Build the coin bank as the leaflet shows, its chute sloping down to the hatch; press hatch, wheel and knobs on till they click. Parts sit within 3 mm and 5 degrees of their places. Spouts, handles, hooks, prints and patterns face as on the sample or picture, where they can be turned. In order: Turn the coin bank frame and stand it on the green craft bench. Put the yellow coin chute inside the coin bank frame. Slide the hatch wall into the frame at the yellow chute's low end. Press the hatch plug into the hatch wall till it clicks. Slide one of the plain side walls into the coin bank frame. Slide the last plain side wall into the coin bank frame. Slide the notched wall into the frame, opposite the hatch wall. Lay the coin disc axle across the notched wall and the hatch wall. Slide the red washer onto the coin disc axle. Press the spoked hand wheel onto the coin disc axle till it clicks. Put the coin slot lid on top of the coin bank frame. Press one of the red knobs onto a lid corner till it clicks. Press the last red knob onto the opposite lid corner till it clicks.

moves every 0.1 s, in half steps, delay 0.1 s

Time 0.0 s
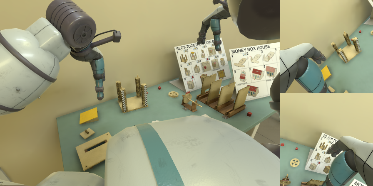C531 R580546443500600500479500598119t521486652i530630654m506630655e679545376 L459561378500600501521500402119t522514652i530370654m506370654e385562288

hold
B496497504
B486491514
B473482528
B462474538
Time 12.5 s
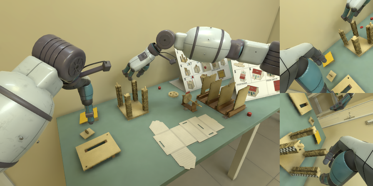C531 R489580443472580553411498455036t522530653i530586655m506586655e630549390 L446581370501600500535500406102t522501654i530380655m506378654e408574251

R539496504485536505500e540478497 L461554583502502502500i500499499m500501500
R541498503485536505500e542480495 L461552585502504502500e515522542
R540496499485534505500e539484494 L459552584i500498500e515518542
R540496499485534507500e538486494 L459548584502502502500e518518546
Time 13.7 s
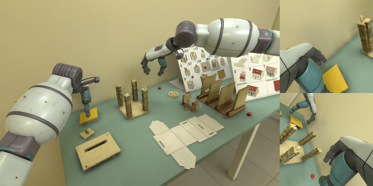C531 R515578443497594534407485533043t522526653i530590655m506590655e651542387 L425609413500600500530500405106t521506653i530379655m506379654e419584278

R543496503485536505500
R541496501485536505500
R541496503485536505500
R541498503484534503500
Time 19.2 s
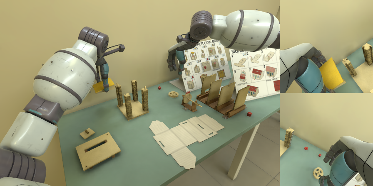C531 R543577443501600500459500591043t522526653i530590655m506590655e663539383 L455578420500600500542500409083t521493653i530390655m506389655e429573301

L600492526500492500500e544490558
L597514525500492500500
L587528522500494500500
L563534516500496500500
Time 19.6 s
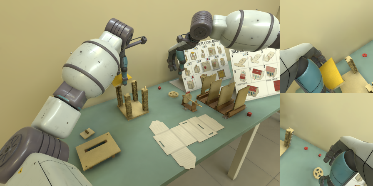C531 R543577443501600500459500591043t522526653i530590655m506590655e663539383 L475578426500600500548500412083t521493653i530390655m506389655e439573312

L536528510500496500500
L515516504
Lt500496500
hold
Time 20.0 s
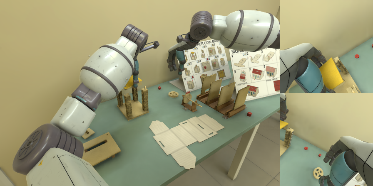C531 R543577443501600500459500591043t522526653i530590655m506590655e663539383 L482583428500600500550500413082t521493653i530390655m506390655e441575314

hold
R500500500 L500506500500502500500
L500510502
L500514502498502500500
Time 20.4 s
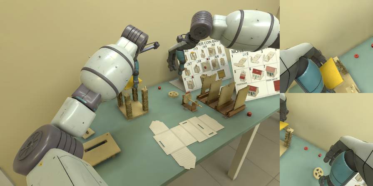C531 R543577443501600500459500591043t522526653i530590655m506590655e663539383 L482584428500600500549500413082t522492653i530390655m506390655e441576314

L500512502498502502500
L500518500
L500524500
L500538500e494516489
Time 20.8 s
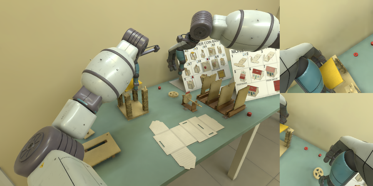C531 R543577443501600500459500591043t522526653i530590655m506590655e663539383 L482588428499600499548500412082t522492653i530390655m506390655e442578313

L500552500e493522485
L500572500e497534482
L500586500e498544478
L500594500e500546478
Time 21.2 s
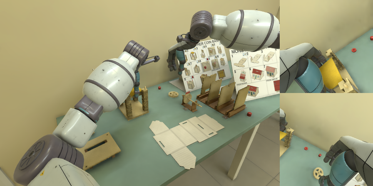C531 R543577443501600500459500591043t522526653i530590655m506590655e663539383 L482601428499600499548500412082t522492653i530390655m506390655e441584310

L500590500e500544478
L500570500e501534484
L500548500e500522488
L500530500
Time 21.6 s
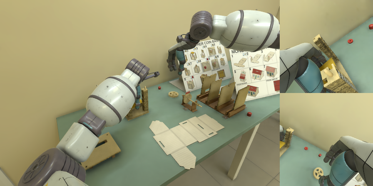C531 R543577443501600500459500591043t522526653i530590655m506590655e663539383 L482617428499600499548500412082t522492653i530390655m506390655e441591307

L500518500
hold
hold
L500500500
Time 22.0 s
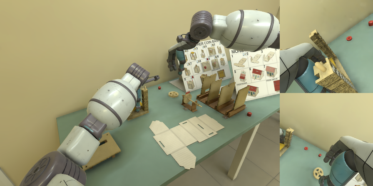C531 R543577443501600500459500591043t522526653i530590655m506590655e663539383 L482619428499600499548500412082t522492653i530390655m506390655e442592306

hold
R502500502t500503500i500498500m500498500 Lt500498500
R515502504498500500500t500506500i500494500m500494500 Lt500499500m500501500
R534504507t500506500i500491500m500491500 Lt500501500i500499500m500499500
R561508512500496500500t500505500i500495500m500495500
R586512516500494500500t500504500i500495500m500495500e568510471 L502498500t500501500i500498500m500499500
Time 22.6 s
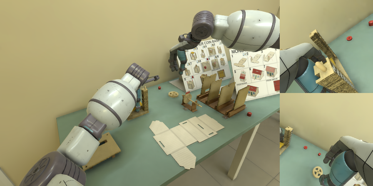C531 R547578444501600500459501591031t522532653i530583655m506583655e668541381 L482619428499600499548500412083t521493653i530389655m506389655e441592306

R601514520500494502500t499504500e583508460 L502484500t500501500m500498500
R603512522500494502500t500501500m500499500 L500466500t500504500i500497500m500497500
R605512521500494500500t500509498i500494499m500496499 L500436500t500508500i500494500m500494500
R603516520498494500500t500501500i500499500m500499500 L500418498i500494500
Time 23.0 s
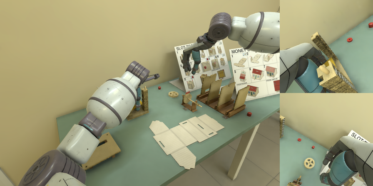C531 R568580448500600500455500589024t522535653i530579655m506580655e685543372 L482615428499600500548500412088t521495653i530387655m505386655e441590307

R601518520498494500500t500506499i500496499m500497499e568510455 L500400500i500497500
R592520519500494500500t500498501i500502500m500501500e558504458 L498396500i500501500m501500500e498446523
R569516515500496500500i500502500 L498394500i500501500m500501500e498440523
R544510509 L491396497m500501500e497442519
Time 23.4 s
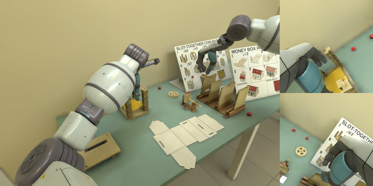C531 R589584452500600500451500587018t522539653i530577654m506578654e697545364 L482594428499600500548500412098t521501653i530383655m506382655e441579312

R521508503500498500500 L467422481
L435446464
Rt500499500 L413474451
L408490448500498498500e445498436
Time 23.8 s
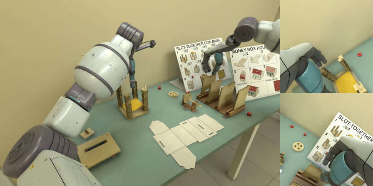C531 R593586453500600500450500587021t522537653i530579654m506579654e698545363 L473578423499600500548500412098t521501653i530383655m506383655e434574307

L408498448
L410498448
L410498448500498500500
L408498446e456498428
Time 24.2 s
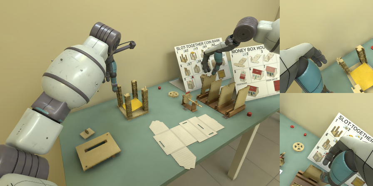C531 R593585453500600500450500587022t521537653i530579654m506579654e698545363 L454578412499600500549500413098t521501653i530383655m506383655e424574292

R500500500 L408500446e457494426
L406498448500498498500e462494427
L408498448e466494431
L410498448e470494430
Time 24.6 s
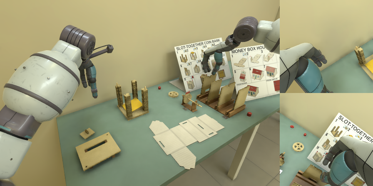C531 R593585453500600500450500587022t521537653i530579654m506579654e698545363 L434577400500600500550500414098t521501653i530383655m506383655e415573277

L413500449500498500500e473492432
L417498453
L437500464
L460498478
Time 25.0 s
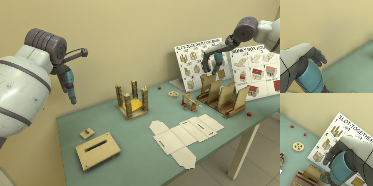C531 R593585453500600500450500587022t521537653i530579654m506579654e698545363 L417577390500600500551500414098t521501653i530383655m506383655e410572264

L480498491
L493500497
hold
hold
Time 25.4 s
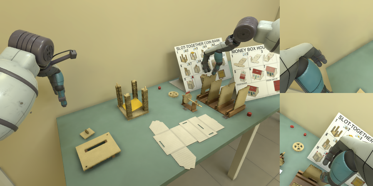C531 R593585453500600500450500587022t521537653i530579654m506579654e698545363 L413577388500600500551500414098t521501653i530383655m506383655e410572262

R500510500
R502520500
R502536500
R502542502
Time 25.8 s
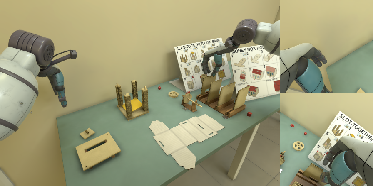C531 R593589453500600500450500587022t521537653i530579654m506579654e699547362 L413577388500600500551500414098t521501653i530383655m506383655e410572262

R502538502
R500526500
R500512498
hold
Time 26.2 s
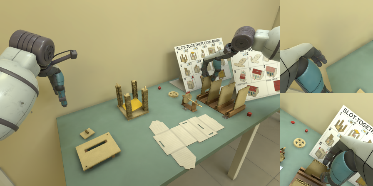C531 R593595453500600500450500587022t521537653i530579654m506579654e699549362 L413577388500600500551500414098t521501653i530383655m506383655e410572262

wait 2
Rt500504500i500497500m500497500
Rt500506500i500496500m500495500
Ri500496500
Rt500505500i500496500m500495500
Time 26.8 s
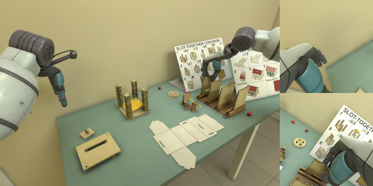C531 R593595453500600500450500587015t522541653i530576654m506576654e699549362 L413577388500600500551500414098t521501653i530383655m506383655e410572262

Rt500505500i500496500m500495500
Rt500505500i500496500m500495500
Rt500505500i500495500m500495500
Rt500501500i500495500m500499500
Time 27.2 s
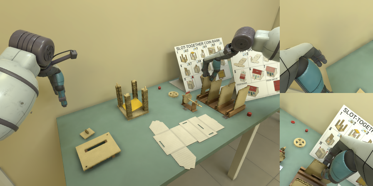C531 R593595453500600500450500587004t522546654i530571655m506570655e699549362 L413577388500600500551500414098t521501653i530383655m506383655e410572262

Ri500495500
Rt500507498i500498499m500498499
Rt501513496i499496498m500496499
Rt501517494i499493496m500495498
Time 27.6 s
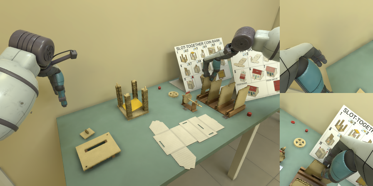C531 R593595453500600500450500587003t522546654i530569655m506569655e699549362 L413577388500600500551500414098t521501653i530383655m506383655e410572262

hold
Ri500491497m501494497
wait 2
R500484500500502500500
R498466500
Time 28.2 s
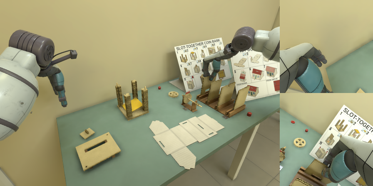C531 R593595453500600500450500587001t521548653i530569655m506569654e699549362 L413577388500600500551500414098t521501653i530383655m506383655e410572262

R494442499500502500500e491478508
R483430497498506500500e484470513
R456430493494518501500
R427444488490530502500
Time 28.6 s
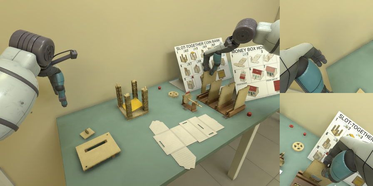C531 R591583452499600499454500589001t522548653i530569655m506569654e695544365 L413576388500600500551500414098t521501653i530383655m506383655e410571262

R412460484488536502500
R408464483488536502500e419472552
R410464482490536502500
R412462482490538502500
